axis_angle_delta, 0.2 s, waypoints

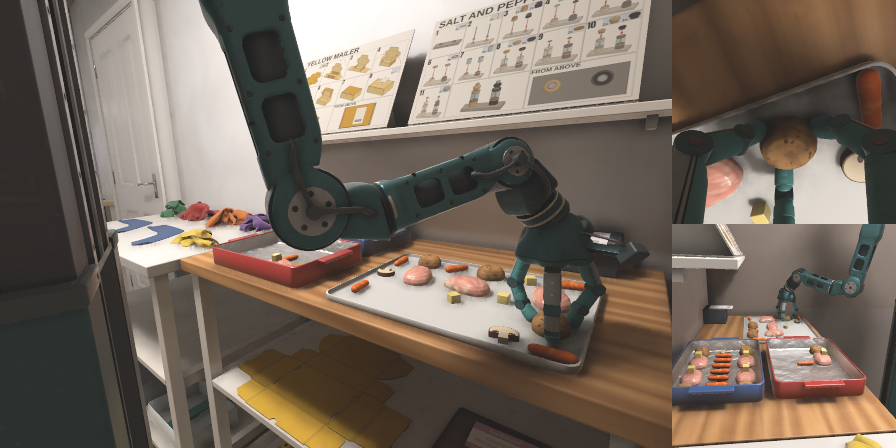R 470 -116 20, 7 -2 -100, -87 50 -7, 45, tips 0 -27 152, 31 18 152, -26 15 152. Base. Camera -15 -389 270, 45 87 -19, 88 -46 -5

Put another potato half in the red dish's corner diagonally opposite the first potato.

position: 0.0 0.0 3.0; rotation: 0.83 -0.56 0.04 0.2; gripper: 3.0; thumb: 0.0 0.7 -0.2; index: -0.7 -0.5 -0.2; middle: 0.8 -0.5 -0.3
base: 0.1 0.0 0.0
